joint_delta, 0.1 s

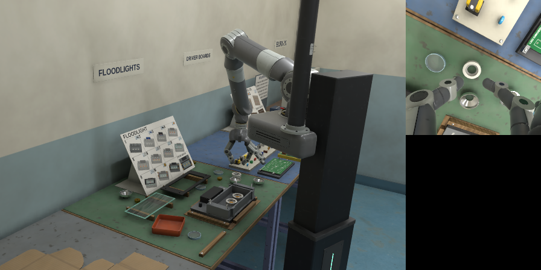R joints -3 68 -29 97 49 37 60, 564 -184 87, 0 0 -100, -68 -73 0, 34, tips 0 -30 176, 30 125 157, 0 27 178, -30 124 157. Torso joints 989. Base. Camera -852 1114 830, 76 -57 -31, -59 -81 4

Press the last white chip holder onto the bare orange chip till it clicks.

R506518510488511489498499t500500500i500499500m500500500r500500500 B500500500
